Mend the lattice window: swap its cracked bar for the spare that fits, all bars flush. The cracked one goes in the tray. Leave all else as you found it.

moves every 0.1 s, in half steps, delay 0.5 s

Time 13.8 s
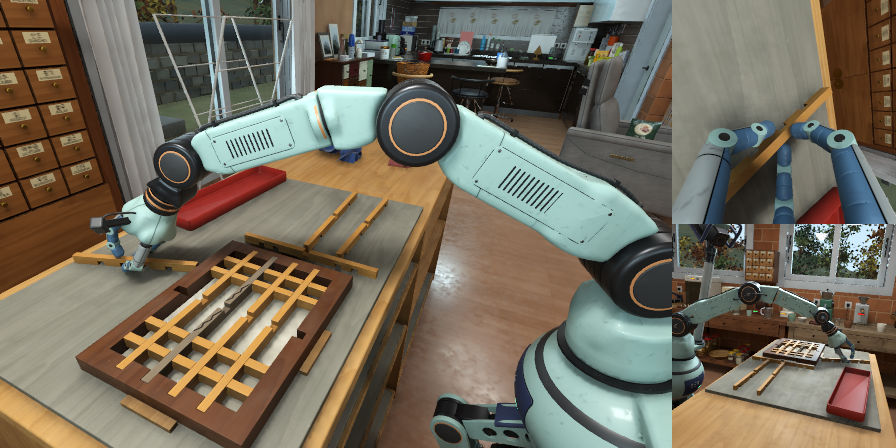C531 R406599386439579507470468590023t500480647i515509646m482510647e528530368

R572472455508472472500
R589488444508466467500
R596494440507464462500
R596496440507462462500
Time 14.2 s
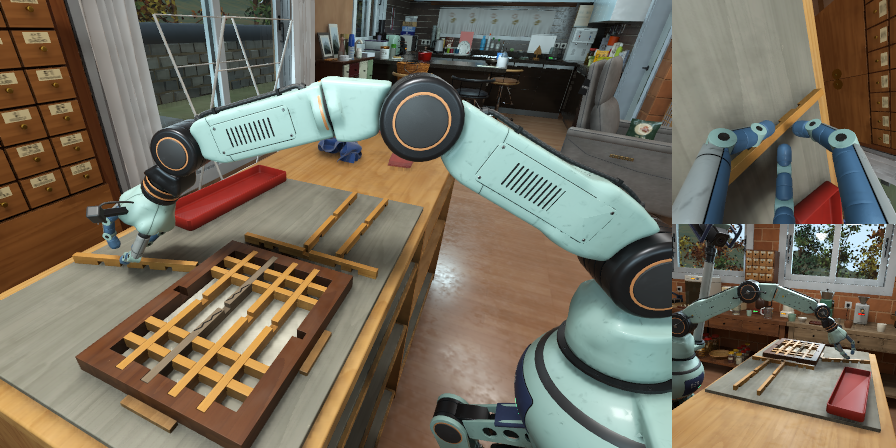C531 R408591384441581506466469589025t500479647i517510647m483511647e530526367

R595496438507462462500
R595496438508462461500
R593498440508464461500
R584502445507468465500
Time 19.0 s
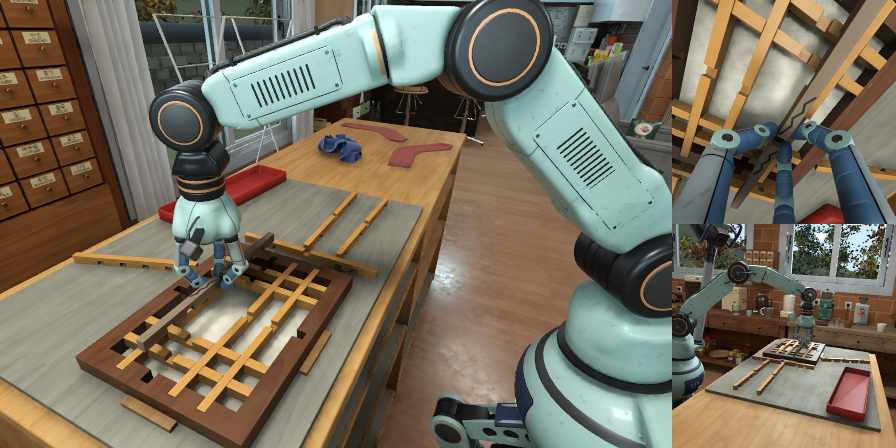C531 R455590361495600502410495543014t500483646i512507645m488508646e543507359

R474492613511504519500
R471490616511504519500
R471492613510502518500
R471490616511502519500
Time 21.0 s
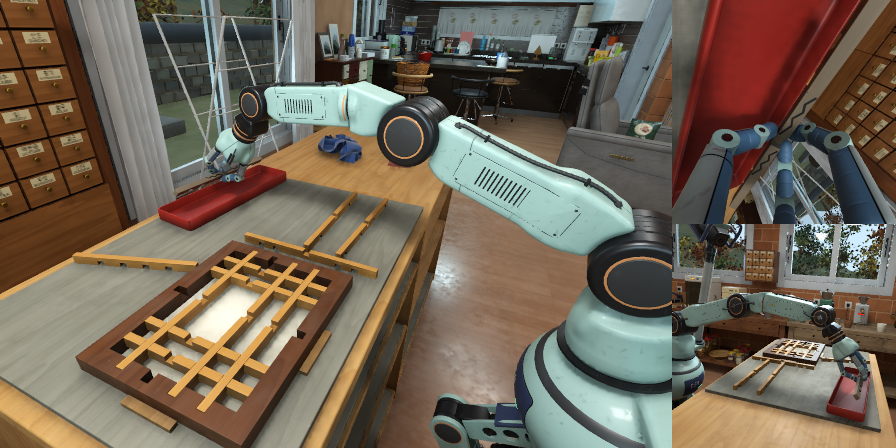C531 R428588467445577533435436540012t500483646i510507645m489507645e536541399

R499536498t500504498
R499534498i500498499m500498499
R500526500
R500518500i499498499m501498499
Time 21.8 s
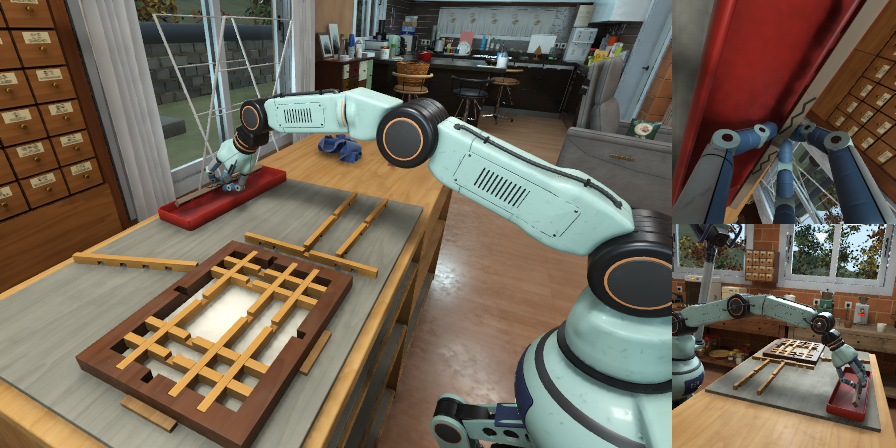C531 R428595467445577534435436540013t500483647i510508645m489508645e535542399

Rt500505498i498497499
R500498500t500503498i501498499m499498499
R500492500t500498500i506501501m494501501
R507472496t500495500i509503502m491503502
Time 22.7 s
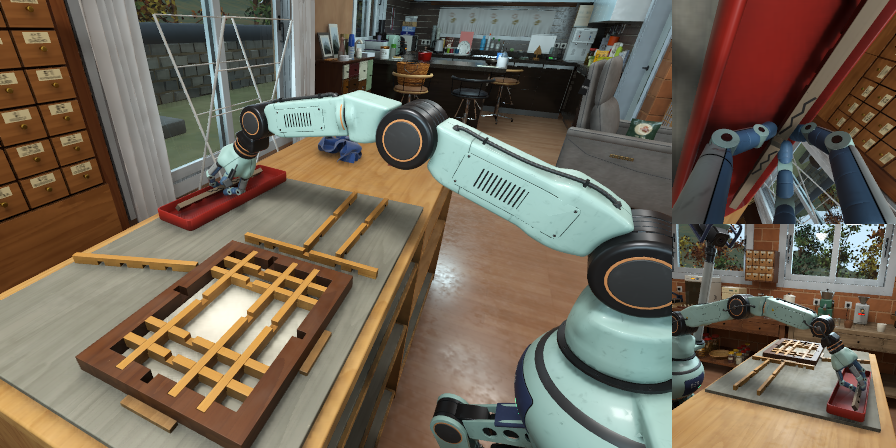C531 R428595467445577534435436540019t500481647i514509646m486509646e536540398

R575498410503440482500
R575500410503438482500
R575500410503438479500
R575498410503438479500
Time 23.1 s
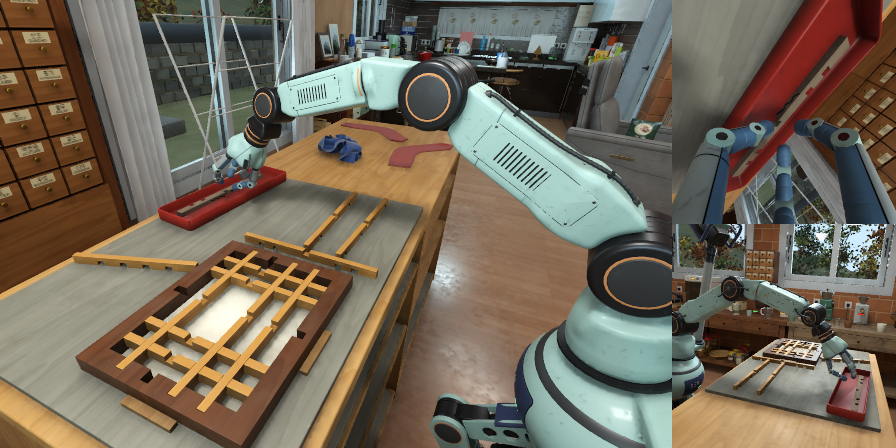C531 R438589456444579525425439525028t500478647i519511646m481511647e542525395

R576500407501438480500
R576500407503438482500
R574498409504440480500
R574498409503438479500
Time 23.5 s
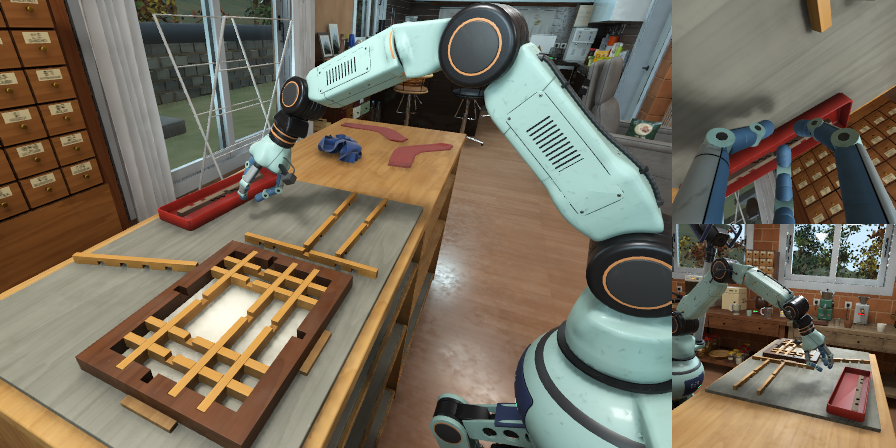C531 R457588434450587501415452480028t500478647i519511646m481511647e555505386

R574500411503438479500
R572502413504440480500
R554510431502454485500
R537518454501470489500
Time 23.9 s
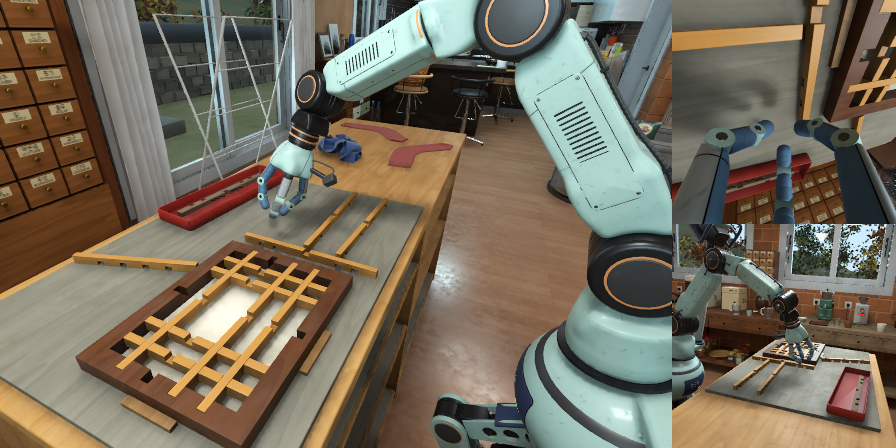C531 R472589416463592487425462446028t500478647i519511646m481511647e561498381

R518516479499484493500
R505506493
hold
hold
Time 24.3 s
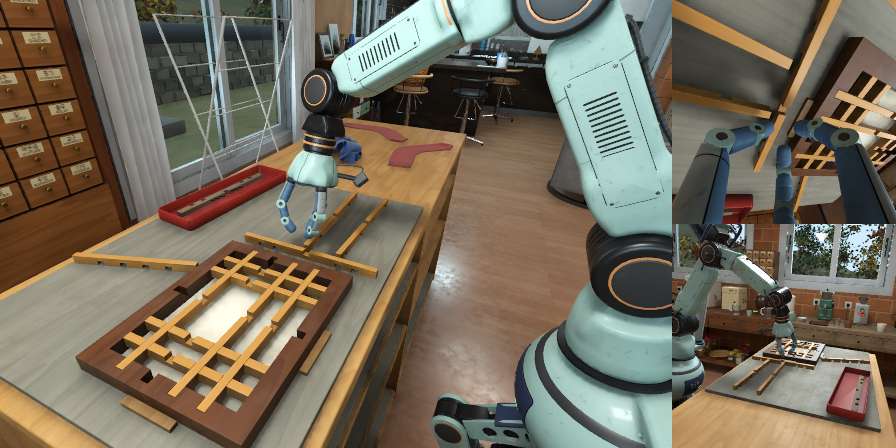C531 R488589397484596479451474417028t500478647i519511646m481511647e567492374

R497514505
R495526510500498500500
R497528508
R498524504
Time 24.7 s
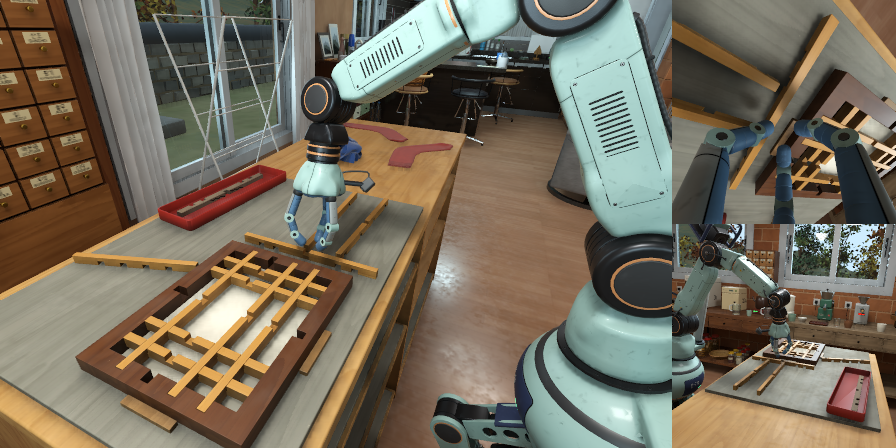C531 R492592393490597478458476412028t500478647i519511646m481511647e568491372

R501522502
R500518500
R500510500
hold
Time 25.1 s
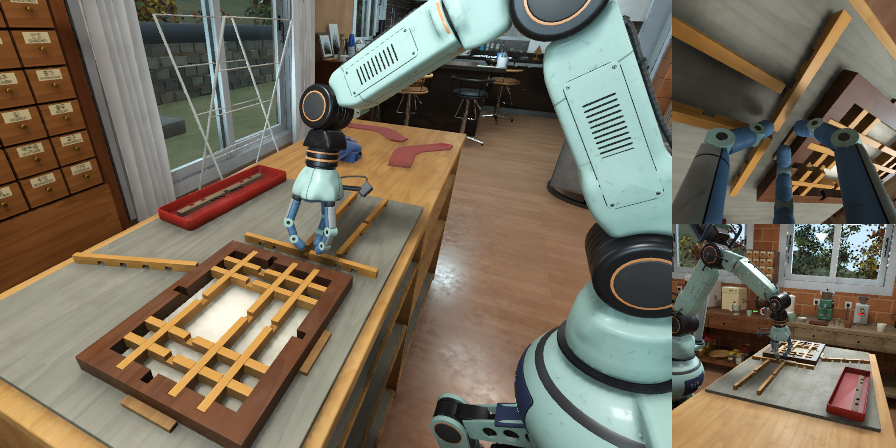C531 R491595394490597478459476412028t500478647i519511646m481511647e566492373

hold
hold
Rt500505500i496498500m505498500
hold
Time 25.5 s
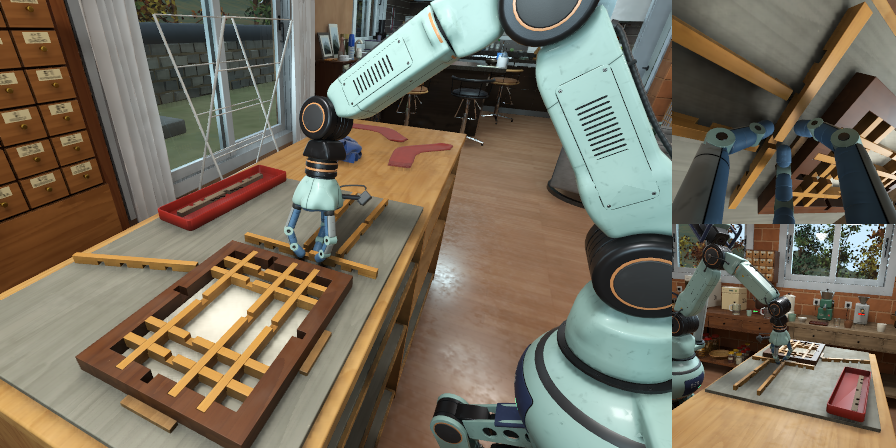C531 R491600394490597478459476412028t500478647i519511646m481511647e564494374

R500502500t500505500m504498500
Rt500502499i498499499m503498499
Rt500505498i494496497m506496497
hold
Rt500505498i495496498m505497497
Rt500505498
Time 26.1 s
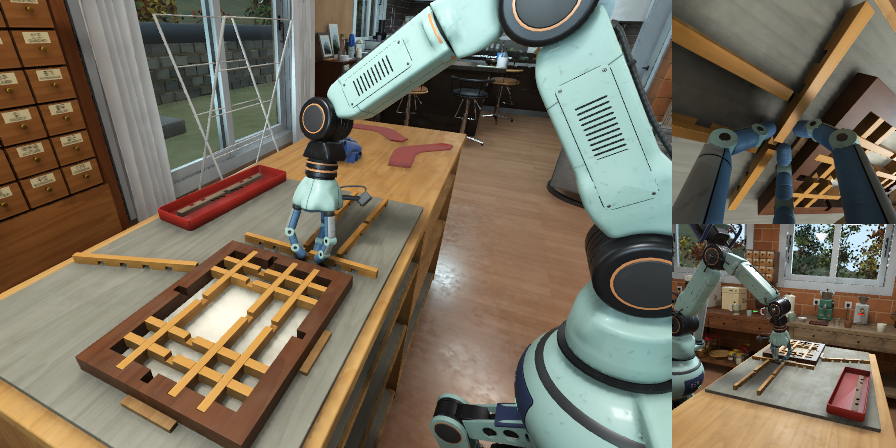C531 R491600394490597478459476412020t500482647i516510646m485509647e564494374

Rm503496498
Ri499498499
R500488500
R500464500
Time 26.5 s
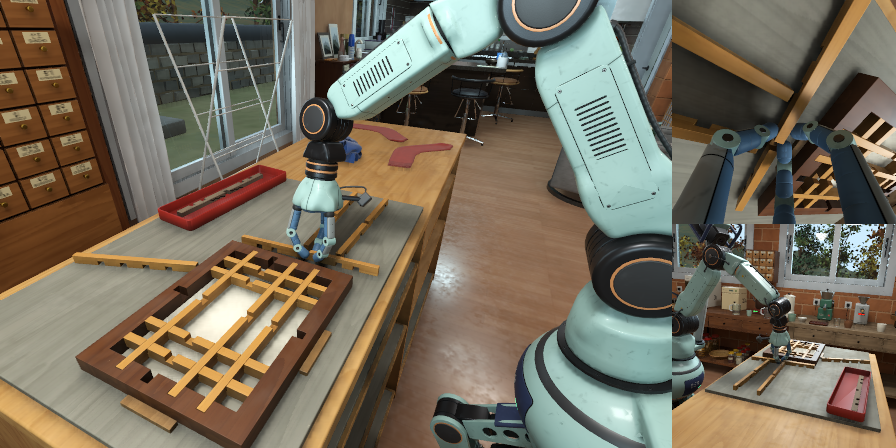C531 R491600394490597478459476412014t500484646i512508645m488508645e564494374

R500444500
R500440500t500506498m502495499
R500456500
R500480500
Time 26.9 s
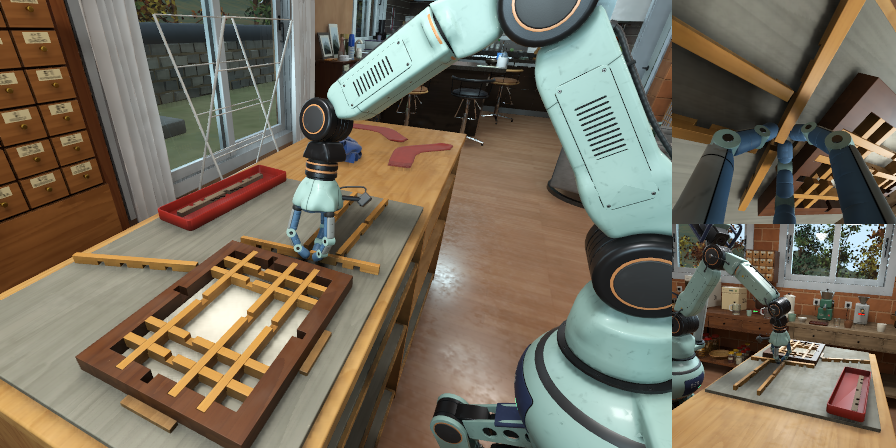C531 R491600394490597478459476412013t500484646i511508645m489508645e564494374

hold
Rt500504498i501498500m500495498
Rt500503498i502498501m500496499
R492500491502510499500i503499501m499497499
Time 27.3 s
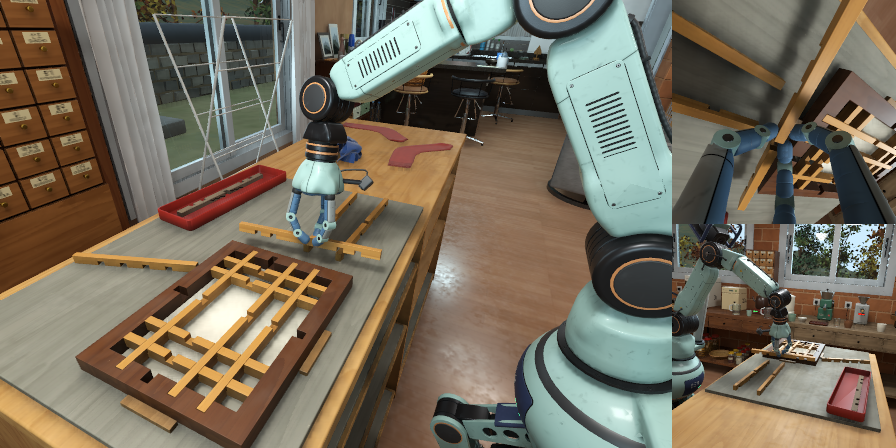C531 R491588394490597478459476412013t500484646i512508645m489507645e568491372

R480502475502528499500i502498500m500497499
R471502461503540497500t500506498i499497499m502496499
R465502454505548496500i497496498m503496498
R461502452502552496500
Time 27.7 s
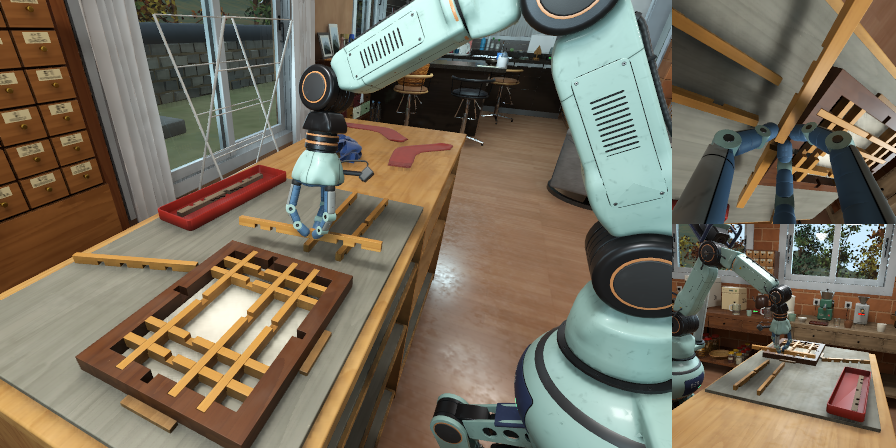C531 R491587394490597478459476412013t500484646i512508645m489507645e568491372

R461504452502552496500i498497499
R462504454503552497500i499498499m502496498
R462502451503552497500t500505498i500498500m501496499
R461502449502554496500
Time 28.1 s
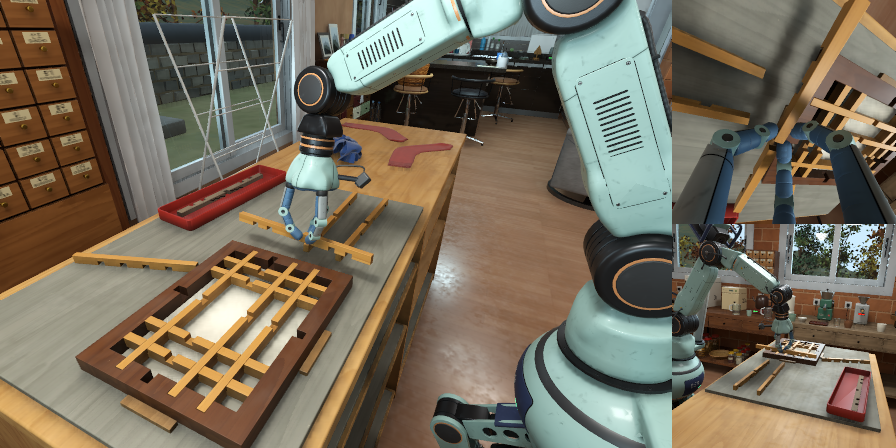C531 R488587390488597481444477420014t500484646i513508646m488507645e568491370

R461502452502552496500t500504498
R462502454503552497500m501497499
R461502452503552497500i500498500m500497499
R461502452502552496500
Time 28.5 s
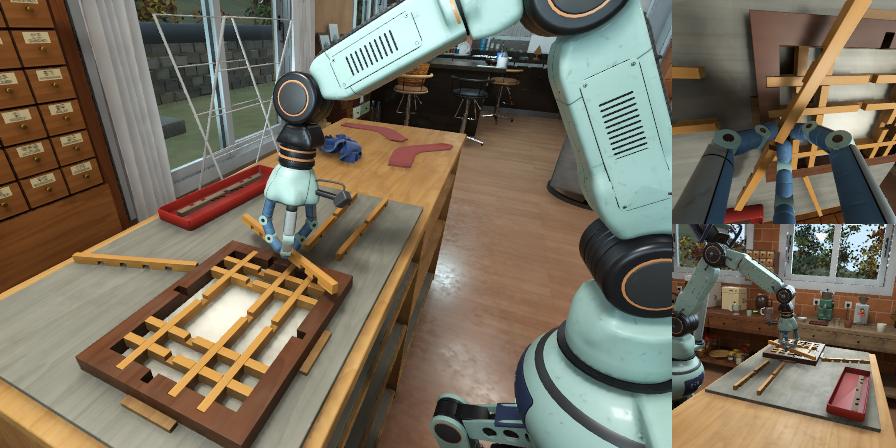C531 R478588378484598489414481452014t500484646i513508645m488507646e564492365

R461504452502554496500
R461504452502554496500
R459502451503552497500
R466508458503544497500
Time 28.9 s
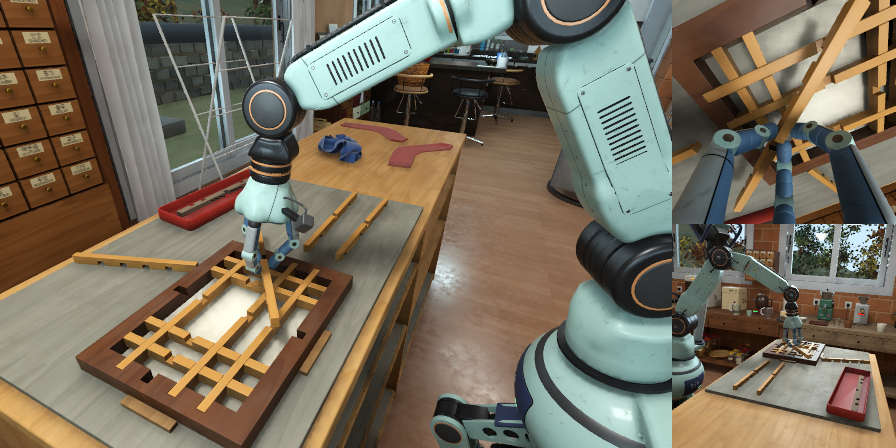C531 R471589368485599496402484485014t500484646i513508646m488507646e560494362

R474518467502536499500
R484518482502522499500
R493508492
R499502498500502500500
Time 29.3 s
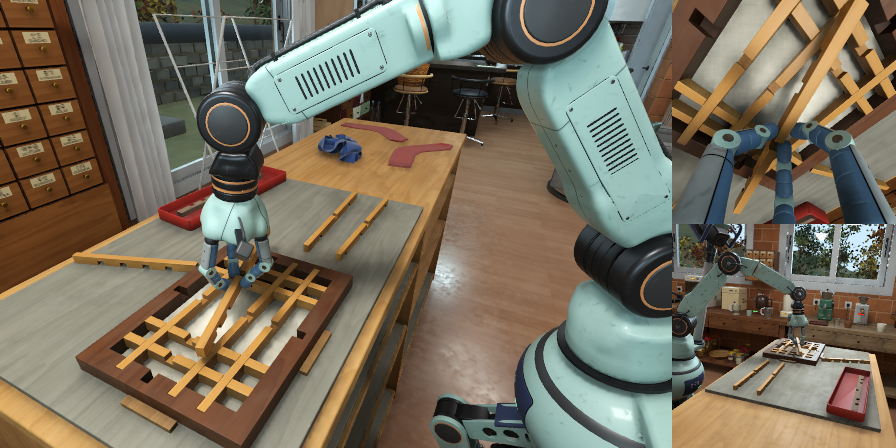C531 R461589356489599503405488528014t500484646i513508646m488507646e549501356

hold
hold
R503502500498498501500
R503506500495498504500
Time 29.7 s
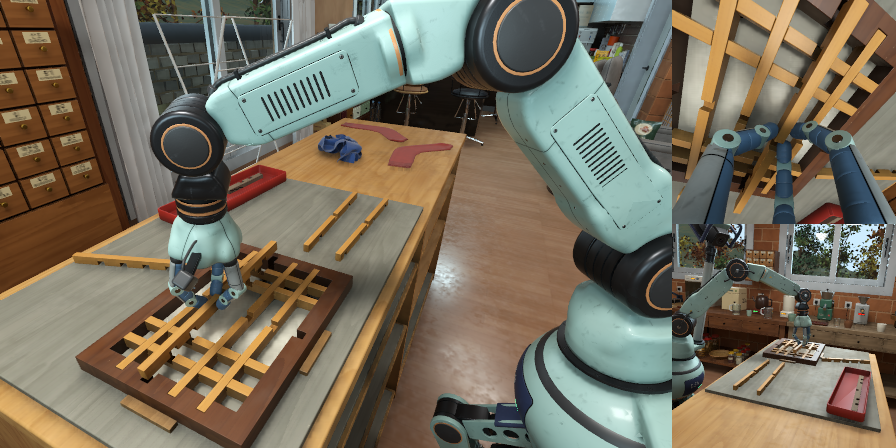C531 R456592350492599507413490549014t500484646i513508646m488507646e544506353

R504510502494496502500
R503512500496498501500
R500510500
R500512500
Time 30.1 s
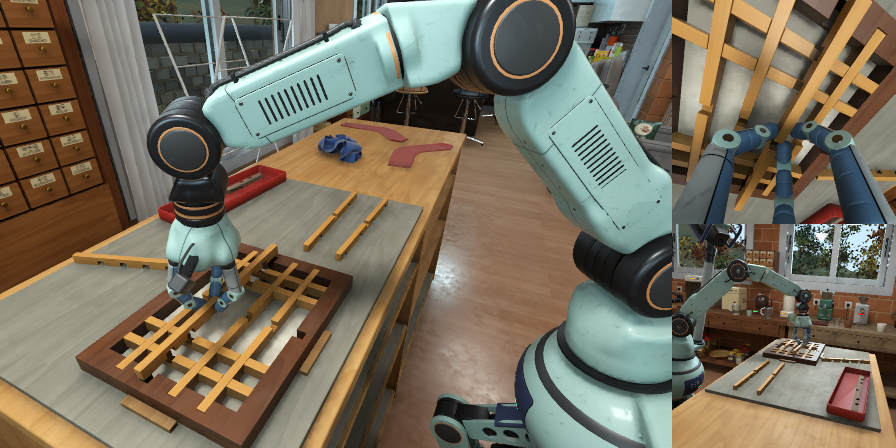C531 R456593350491599507413489549014t500484646i513508646m488507646e544505354

R500512500
R500512500
R500510500
R500510500
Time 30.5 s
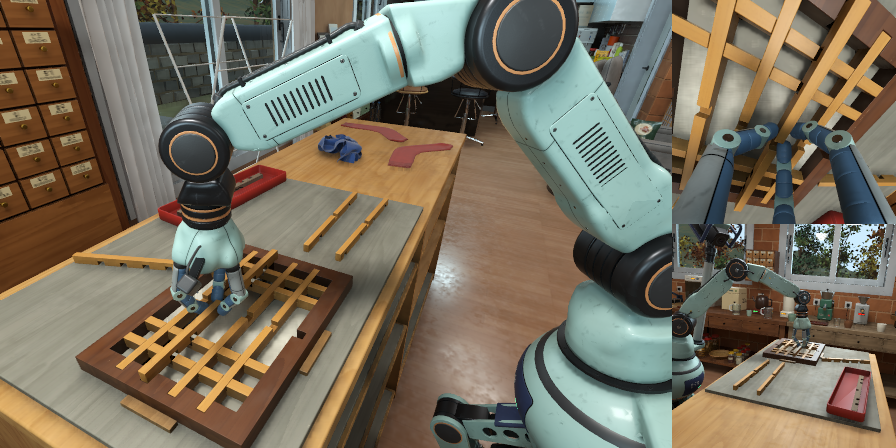C531 R457594350490599504413489548015t500484646i513508646m488507646e545505354

hold
hold
R500500500
Ri499497498
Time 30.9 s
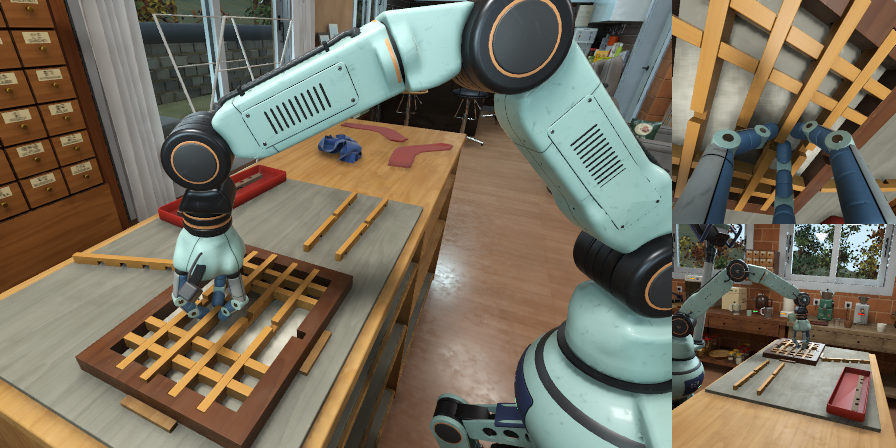C531 R457597350490599504413490548015t500484646i513508646m488507646e544505354

Rt500503499i499498499m501498500
Rt500501500i500499500m500499500
Rt500499500i501501501m499501500
Rt500497500i503502501m497502500
Ri503501500
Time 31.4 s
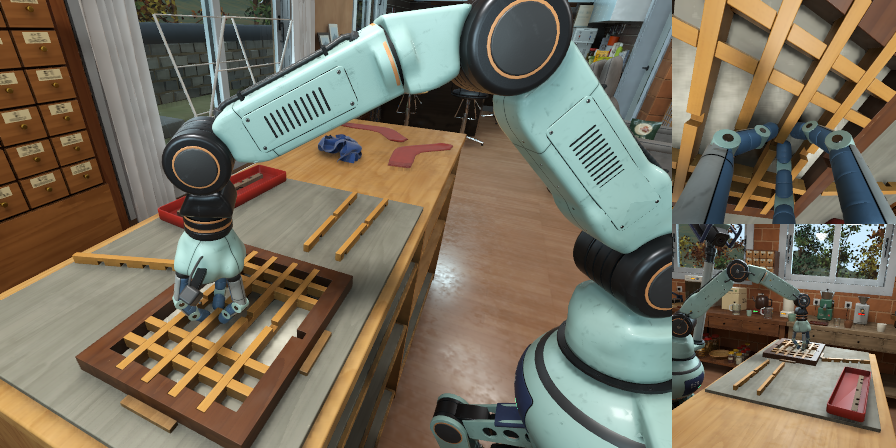C531 R457598350490599504413489548014t500484646i513508646m488507646e544506354

hold
Rm498501500
Rt500499500m498501500
R500496500i501500500
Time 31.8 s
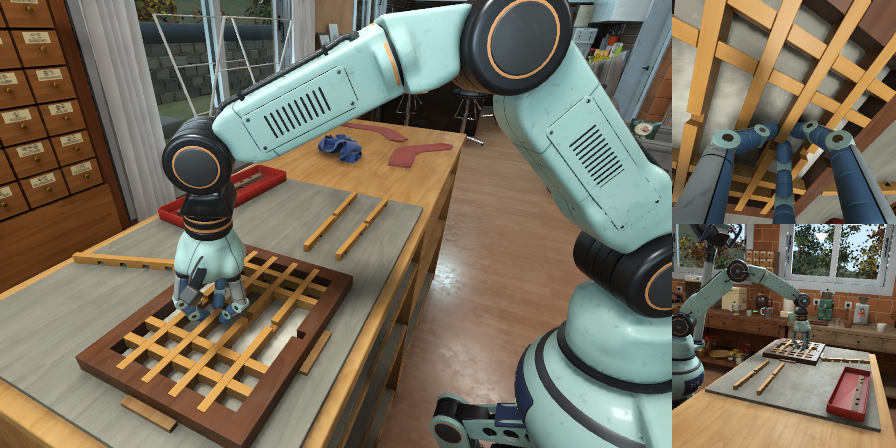C531 R457598350490599504413489548016t500483647i514509646m487508646e544506354

R500474500m498501501
R493452504500502503500
R464454526496512511500
R430470551492524521500
R408486568488532526500
